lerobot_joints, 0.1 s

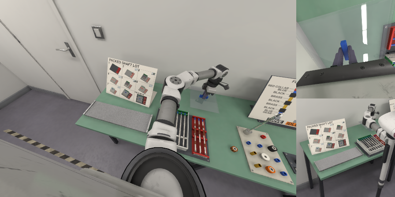R joints -7 91 96 58 87 86 39, 857 -248 879, 0 1 -100, -100 0 0, 16. Torso joints 649. Base. Head 16 49. Camera 245 21 1438, 64 18 -75, 28 -96 0
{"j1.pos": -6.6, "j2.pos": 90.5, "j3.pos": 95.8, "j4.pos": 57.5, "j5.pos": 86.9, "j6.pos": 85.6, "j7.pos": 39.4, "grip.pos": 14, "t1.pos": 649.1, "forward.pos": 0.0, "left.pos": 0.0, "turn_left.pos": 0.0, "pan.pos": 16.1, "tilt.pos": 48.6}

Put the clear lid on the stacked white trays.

{"j1.pos": -15.0, "j2.pos": 92.7, "j3.pos": 95.1, "j4.pos": 72.7, "j5.pos": 86.2, "j6.pos": 86.3, "j7.pos": 32.9, "grip.pos": 0, "t1.pos": 649.1, "forward.pos": -0.2, "left.pos": 0.0, "turn_left.pos": 0.0, "pan.pos": 16.0, "tilt.pos": 48.6}
